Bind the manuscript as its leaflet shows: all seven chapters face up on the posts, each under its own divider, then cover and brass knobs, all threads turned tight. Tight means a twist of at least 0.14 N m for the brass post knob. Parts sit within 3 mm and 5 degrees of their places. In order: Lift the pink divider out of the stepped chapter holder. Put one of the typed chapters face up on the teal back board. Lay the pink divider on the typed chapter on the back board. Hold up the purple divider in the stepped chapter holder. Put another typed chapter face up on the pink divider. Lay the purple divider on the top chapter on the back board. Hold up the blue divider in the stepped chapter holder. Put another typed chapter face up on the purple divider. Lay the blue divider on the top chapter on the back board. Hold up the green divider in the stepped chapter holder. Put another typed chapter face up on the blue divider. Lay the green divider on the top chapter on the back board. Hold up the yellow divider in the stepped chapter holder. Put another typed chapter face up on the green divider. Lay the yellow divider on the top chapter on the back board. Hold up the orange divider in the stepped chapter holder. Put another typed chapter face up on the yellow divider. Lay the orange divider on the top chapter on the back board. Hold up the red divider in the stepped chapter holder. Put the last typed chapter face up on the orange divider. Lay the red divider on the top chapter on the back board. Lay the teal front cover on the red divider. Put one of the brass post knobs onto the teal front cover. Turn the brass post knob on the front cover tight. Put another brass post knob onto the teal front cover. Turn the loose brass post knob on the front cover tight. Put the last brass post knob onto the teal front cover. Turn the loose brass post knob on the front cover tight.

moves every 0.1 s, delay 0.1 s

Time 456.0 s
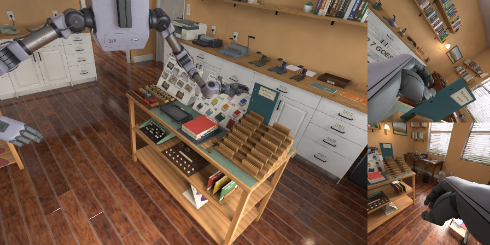C535 R369638410533585541590485460014t515532625i522562625m505561626r489540566l473537560e314588475 L610637549579500438438501421013t515467624i522439625m505439625r489460566l473463560e511619619

L509501490
L513501486499500500500
L515501484
L514500485
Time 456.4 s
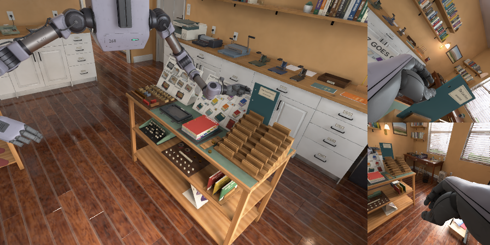C535 R369638409533585541590485459014t515532625i522562625m505561626r489540566l473537560e314588475 L614637546579500438438500421013t515467624i522439625m505439625r489460566l473463560e512621614

L512500489t500499500i500502500m500502500
L506501494500500501500t500495500i500505500m500505500
L502500498m500505500
Lt500495500i499506500m500505500
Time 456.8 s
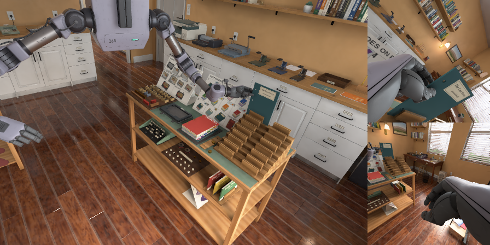C535 R370638409533585541590485460014t515532625i522562625m505561626r489540566l473537560e314588475 L618637541579500438438500421009t515465624i521441626m505441625r489460566l473463560e514623607

Lt500496500i499506500m500505500
L500500500m500505500
Lt502487495i500506497m500506497r500500499l500500499
Lt504473487i499512494m500511493r500500497l500500497
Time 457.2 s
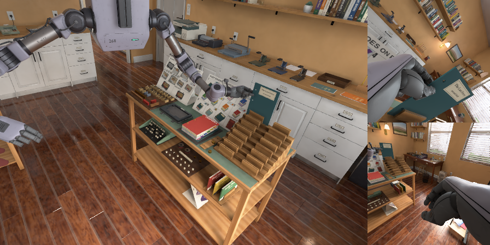C535 R369638410533585541590485459014t515532625i522562625m505561626r489540566l473537560e314588475 L618637541579500438438500421001t515463625i521446626m505446626r489460566l473463560e514623607

Lt505463479i499517491m500515489
Lt505466481m500516490r500500497l500500497
Li498519491m500518490r500500497l500500498
Lr500500497l500500498
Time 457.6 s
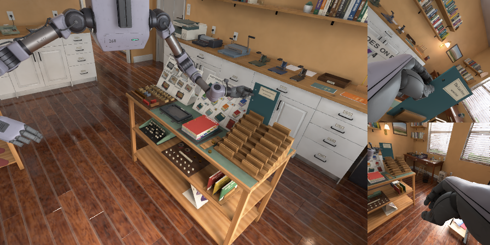C535 R369638409533585541590485459014t515532625i522562625m505561626r489540566l473537560e314588475 L618637541579500438438500421000t514459623i521446625m505446625r489460562l473463556e514623607

L500499500r500500497l500500498
L500492500
L500484500t506467482m500518489r500499497l500499498
L499474500
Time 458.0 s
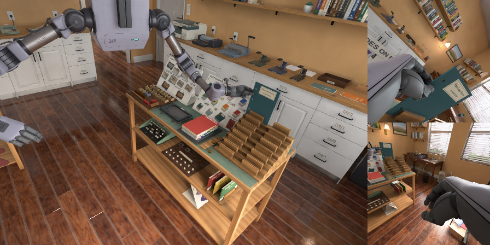C535 R369638409533585541590485459014t515532625i522562625m505561626r489540566l473537560e314588475 L618635541579500438438500421000t514459623i521446625m505446625r489460559l473463554e514623608

L496468501
L485469506r500499499l500499498
L471475512
L456480518
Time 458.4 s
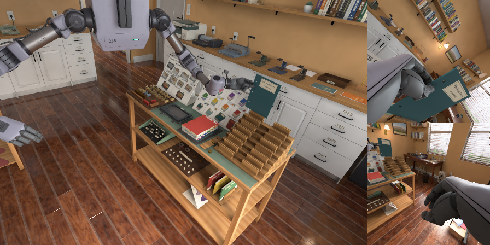C535 R370638409533585541590485459014t515532625i522562625m505561626r489540566l473537560e314588475 L614623543579501438438500421000t514459623i521446625m505447625r488458557l473461552e516618614

L447482521i498520490m500517490r500499499l500499499
L443486523498500501500
L445493522495500503500
L453509517490499508500
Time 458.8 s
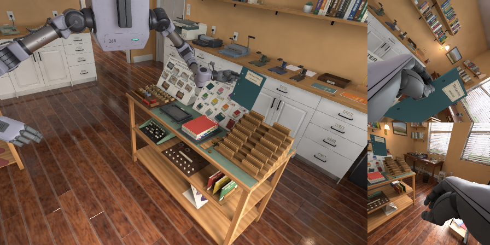C535 R369638410533585541590485459014t515532625i522562625m505561626r489540566l473537560e314588475 L592617552579502438438497421000t515459623i521446625m505447625r488457556l472460550e514608632

L460526513485499514500
L466538510482499519500
L470542508481499521500
L472544508480499521500
